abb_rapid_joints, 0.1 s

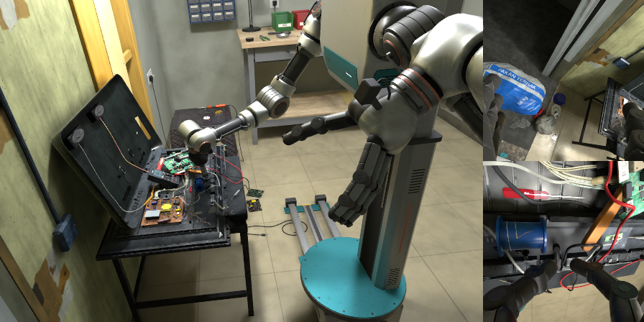R joints 30 3 -35 60 6 -98 109, 576 -249 106, -11 -32 -94, 17 -94 30, 13, tips 0 -16 145, 23 102 129, 0 15 147, -23 102 129. L joints -28 50 75 123 -98 90 -71, 373 561 588, 75 -2 -66, 26 -91 33, 126, tips 0 76 145, 23 -74 147, 0 -74 147, -23 -74 147. Torso joints 754. Base. Camera 509 953 855, -6 -86 -51, -99 12 -7
T_ROB_R: MoveAbsJ [29.9,3.1,-34.8,59.7,5.6,-98.1,109.0], vmax, fine, tool0;
T_ROB_R: g_MoveTo 13.3;
T_ROB_R: Set_thumb [0.0,-16.3,144.7];
T_ROB_R: Set_index [23.0,102.2,129.2];
T_ROB_R: Set_middle [0.0,14.7,146.8];
T_ROB_R: Set_ring [-23.0,102.1,129.0];
T_ROB_L: MoveAbsJ [-28.4,50.3,74.7,122.9,-98.4,90.0,-70.9], vmax, fine, tool0;
T_ROB_L: g_MoveTo 126.1;
T_ROB_L: Set_thumb [0.0,75.8,144.9];
T_ROB_L: Set_index [23.0,-74.1,146.5];
T_ROB_L: Set_middle [0.0,-74.1,146.5];
T_ROB_L: Set_ring [-23.0,-74.1,146.5];
Set_torso [753.9];
Set_base [0.0,0.0,0.0];

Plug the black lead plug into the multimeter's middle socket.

T_ROB_R: MoveAbsJ [30.7,3.2,-35.6,58.0,6.8,-97.4,106.0], vmax, fine, tool0;
T_ROB_R: g_MoveTo 13.1;
T_ROB_R: Set_thumb [0.0,-16.5,144.7];
T_ROB_R: Set_index [23.0,102.3,129.1];
T_ROB_R: Set_middle [0.0,14.8,146.8];
T_ROB_R: Set_ring [-23.0,101.8,129.5];
T_ROB_L: MoveAbsJ [-28.4,50.4,74.6,122.9,-98.4,89.9,-70.8], vmax, fine, tool0;
Set_base [0.0,0.2,0.0];
